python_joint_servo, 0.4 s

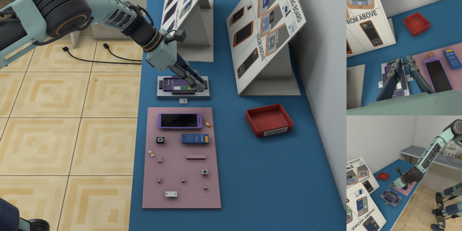R joints -10 64 41 84 -101 55 -69, 675 298 877, 65 -13 -75, -19 -98 0, 17. Torso joints 376. Camera 430 -632 1692, 13 70 -70, 98 -18 0
arm.servo_j([-0.178, 1.111, 0.712, 1.461, -1.767, 0.955, -1.212])
arm.gripper.move(0.017)
torso.move(0.376)

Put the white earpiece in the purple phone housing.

arm.servo_j([-0.320, 1.262, 0.717, 1.166, -1.721, 0.988, -1.331])
arm.gripper.move(0.015)
